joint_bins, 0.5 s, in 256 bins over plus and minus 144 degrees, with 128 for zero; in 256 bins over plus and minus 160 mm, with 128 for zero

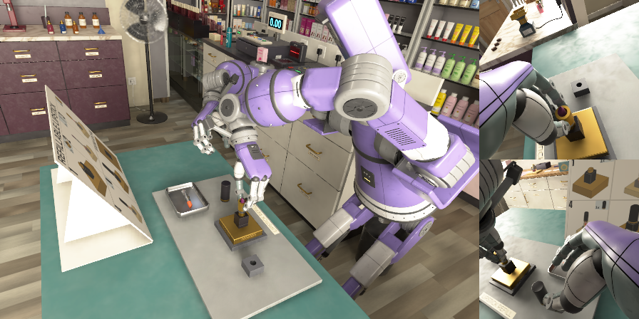R joints 124 83 -83 118 118 -46 29, 468 -188 144, -16 69 -71, 97 23 1, 42, tips 15 18 124, 24 75 126, 6 76 125, -10 40 66. L joints 161 -9 -126 83 121 -99 173, 491 9 103, 18 8 -98, 17 -98 -5, 5, tips 15 -36 123, 23 -65 126, 5 -47 119, -10 -43 56. Torso joints 324. Base. Camera 802 490 566, -44 -73 -52, -88 47 8

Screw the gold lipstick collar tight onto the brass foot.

128 128 128 128 128 128 128 110 128 128 128 128 128 128 128 128 128 128 128 128 128 128 128 128 128 128 128 0 128 129 128 128 127 129 128 129 128 128 128 128 128 128 128 128
